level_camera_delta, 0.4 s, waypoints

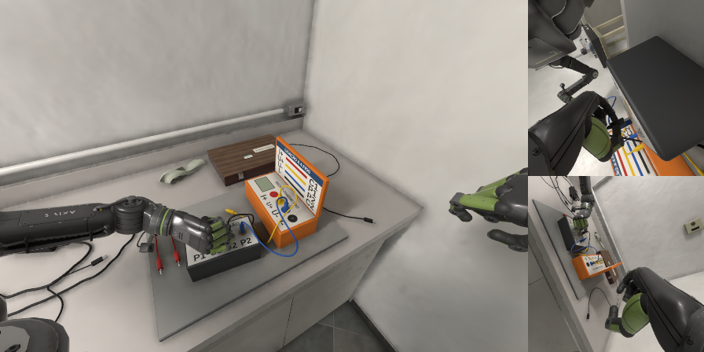R 307 248 193, 4 87 49, -79 -27 55, 14, tips 17 27 106, 17 68 108, 6 44 74, -10 40 66, -21 39 60. L -80 427 325, 76 30 58, -59 -6 81, 1, tips 17 -35 106, 19 -56 108, 7 -45 62, -10 -44 56, -23 -42 51. Base. Camera 1439, 0 63 78, 100 0 0

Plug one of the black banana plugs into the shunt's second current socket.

R500500500500500500501t500500500i500500500m500500499r500500499l500500500 L499508501494500498499t503486492i502512493m500500500r500501500l500500500 B500500500
